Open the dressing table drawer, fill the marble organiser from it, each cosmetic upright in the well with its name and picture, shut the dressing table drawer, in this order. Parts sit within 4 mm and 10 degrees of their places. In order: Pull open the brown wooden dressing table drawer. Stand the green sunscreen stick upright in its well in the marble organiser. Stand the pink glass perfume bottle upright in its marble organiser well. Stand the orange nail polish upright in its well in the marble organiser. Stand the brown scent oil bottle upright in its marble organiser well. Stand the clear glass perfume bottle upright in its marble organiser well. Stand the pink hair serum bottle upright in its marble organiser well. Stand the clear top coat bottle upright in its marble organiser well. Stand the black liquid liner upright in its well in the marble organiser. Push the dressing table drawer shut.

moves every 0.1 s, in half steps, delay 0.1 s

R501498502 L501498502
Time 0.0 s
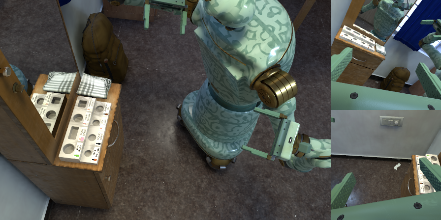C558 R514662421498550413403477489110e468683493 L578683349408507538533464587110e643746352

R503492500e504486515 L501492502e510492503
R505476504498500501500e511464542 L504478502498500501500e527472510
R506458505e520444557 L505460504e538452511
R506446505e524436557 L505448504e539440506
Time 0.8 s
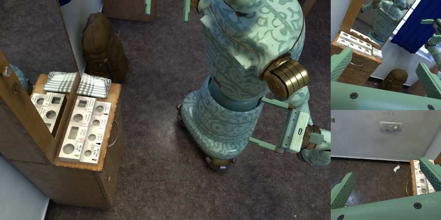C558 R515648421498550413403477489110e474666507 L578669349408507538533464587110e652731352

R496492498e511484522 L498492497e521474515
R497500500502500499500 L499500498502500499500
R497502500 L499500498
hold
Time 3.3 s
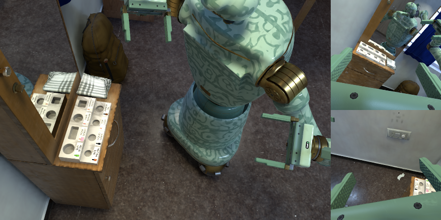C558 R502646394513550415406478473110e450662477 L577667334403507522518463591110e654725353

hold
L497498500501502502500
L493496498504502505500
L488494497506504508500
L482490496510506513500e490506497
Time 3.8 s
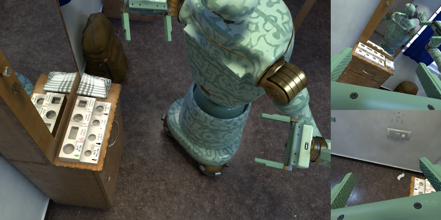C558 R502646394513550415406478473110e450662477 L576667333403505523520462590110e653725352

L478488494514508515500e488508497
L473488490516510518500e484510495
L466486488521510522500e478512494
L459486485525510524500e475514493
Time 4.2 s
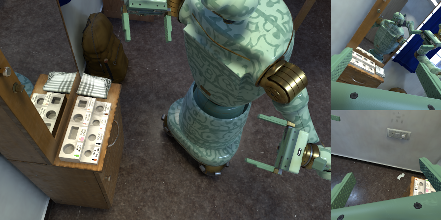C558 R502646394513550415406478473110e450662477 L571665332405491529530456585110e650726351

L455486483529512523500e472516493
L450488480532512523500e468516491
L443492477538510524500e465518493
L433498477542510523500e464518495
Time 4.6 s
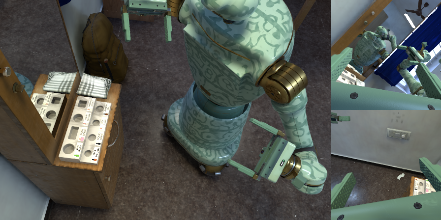C558 R502646394513550415406477473110e450662477 L561662328411468533545445570110e645729349

L425506476546510518500e460518493
L415516476550510513500e458516491
L404528481553510511500e458516494
L394540489555510504500e456514495
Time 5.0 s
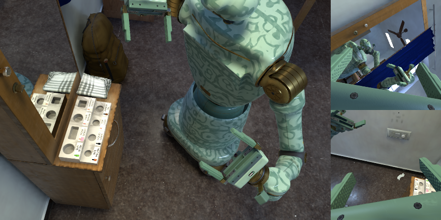C558 R502646394513550415406477473110e450662477 L544664323419447525558432545110e636733347

L386554500555510497500e456512495
L379568515554510490500e456512495
L375584530553510481500e458510494
L374598548550510473500e460508493
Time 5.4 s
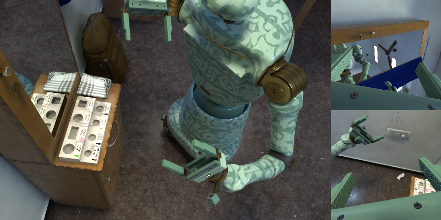C558 R502646394513550415406478473110e450662477 L520676324419443509558419511110e626736346

L378612568542510466500e460504493
L386622585536510461500e460502490
L398630598526512458500
L415634608517512455500
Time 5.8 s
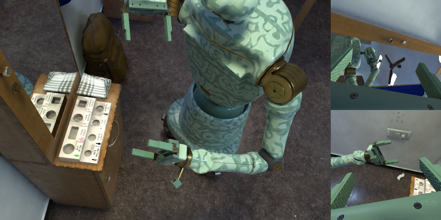C558 R502646394513550415406478473110e450662477 L495699339408462502537409481110e617738346

L435636610508510454500
L454634609501510454500
L471630601493510458500
L485624588487508462500e469488481
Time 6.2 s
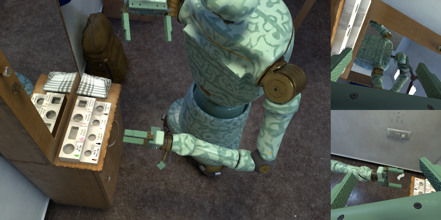C558 R502646394513550415406478473110e450662476 L482727361401492508506403475110e609738344

L499614576484506465500e470486480
L508606564482506469500e472486479
L515596551481506471500e476488481
L520584540482504476500e478488484
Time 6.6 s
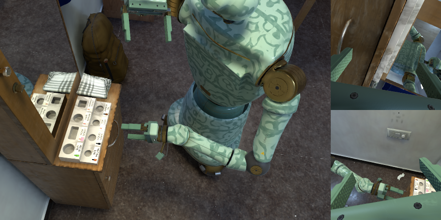C558 R502646394513550415406478473110e450662477 L482750376402516511482402487110e603736341

L521572532483504480500e481488484
L519560523484504485500e483490488
L518548514486502488500e487494490
L514534509490502490500e490494493
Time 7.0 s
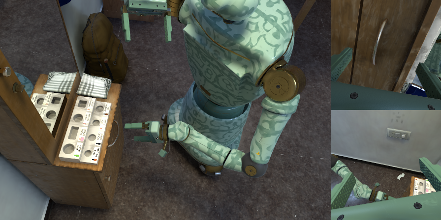C558 R502646394513550415406478473110e450662477 L486765382405530511470405499110e599734338

L509522506494502495500e494496495
L507512502
L504504502499500498500
hold
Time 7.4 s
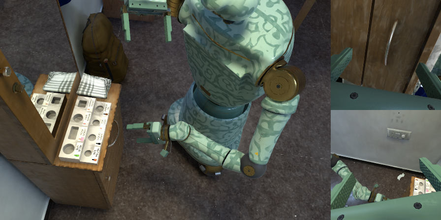C558 R502646394513550415406478473110e450662477 L488770383406534510467406503110e598734338

hold
hold
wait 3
L501496502
hold
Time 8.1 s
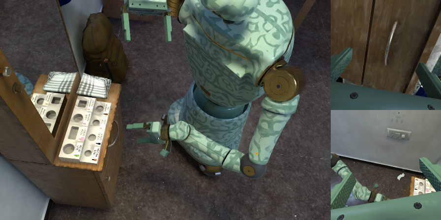C558 R502646394513550415406478473110e450662477 L488769383407534510466406504110e598733337

L500498500
hold
L500500500500500500460
L487504502500500500460
L468508504500500500460
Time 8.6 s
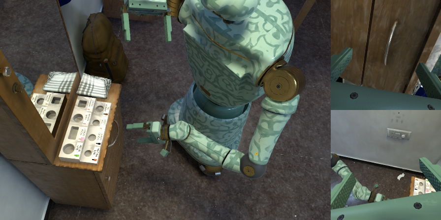C558 R502646394513550415406478473110e450662477 L488769383407534510466406504096e597733337

L454512505500500500460
L449514505
L449516508
L450514507
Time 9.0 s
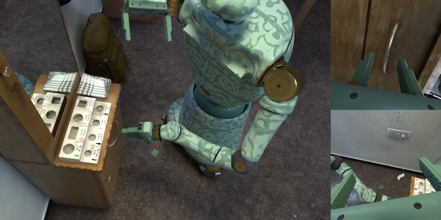C558 R502646394513550415406478473110e450662477 L478772384407534510466406504040e590734341

L455512506
L464510505
L480506503
L493502500
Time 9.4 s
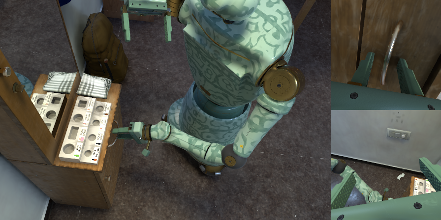C558 R502646394513550415406478473110e450662477 L469775385407534510466406504040e582734346

hold
L500498500500500500460
hold
hold
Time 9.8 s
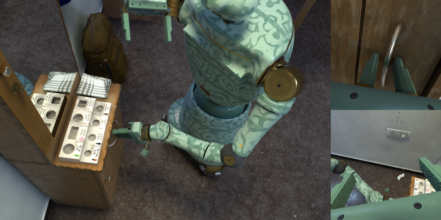C558 R502646394513550415406478473110e450662477 L469775385407534510466406503011e581734347

hold
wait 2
L512498499
L522498499
L536498498
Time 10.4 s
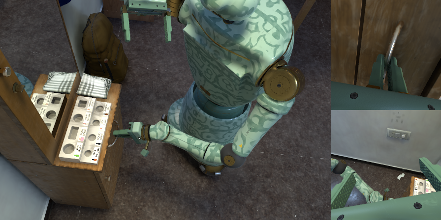C558 R502646394513550415406478473110e450662477 L469775385407534510466406503008e582734346

L546498495
L556498496
L561498495e551500477
L565498494
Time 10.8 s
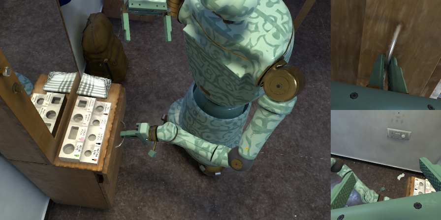C558 R502646394513550414406478473110e450662477 L478775384407534510466406503008e589736344

L568500494
L570500493
L572500494
L571500495
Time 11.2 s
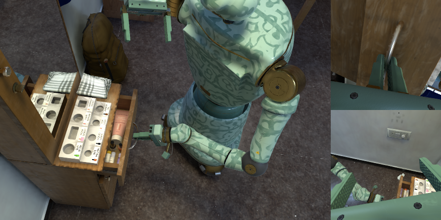C558 R502646394513550414406478473110e450662477 L492775383407534510466406503008e602735340

L570500493
L570500493
L571500495e559482486
L571500495
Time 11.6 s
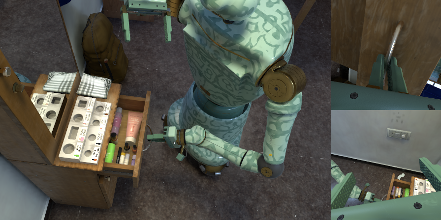C558 R502646394513550414406478473110e450662477 L506775381406534510466406503008e616734338

L570500493
L568500494
L564500495
L554500495
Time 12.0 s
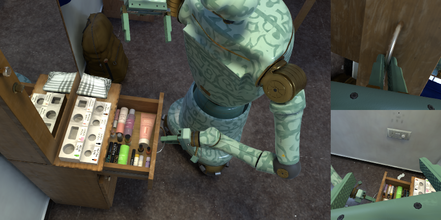C558 R502646394513550414406478473110e450662477 L521775380406534510466406503008e628730337

L545500497
L535500497
L526500498
L514500499497502500500
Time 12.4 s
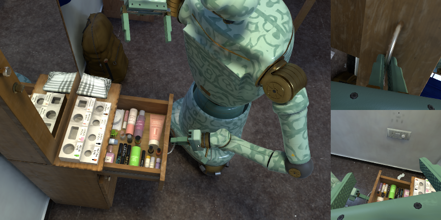C558 R502646394513550415406478473110e450662477 L530775379406534510466406503008e637726336

L510500500
hold
hold
hold
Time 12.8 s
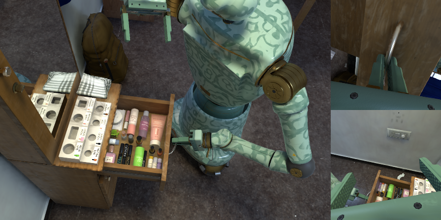C558 R502646394513550415406478473110e450662477 L531775378406534510466406503008e637726336

hold
hold
hold
R485508494498496504500 L506500501497500500528
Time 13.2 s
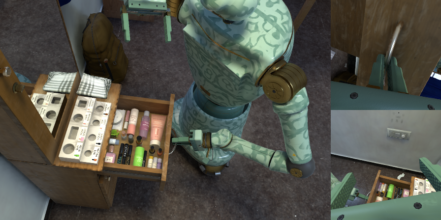C558 R502646394513550415406478473110e450662477 L531775378406534510466406503008e637726336

R465516486496490508500 L503500500
R447524482493486510500
R442526478491484512500 L503498500
R451522481493488510500 L526490498
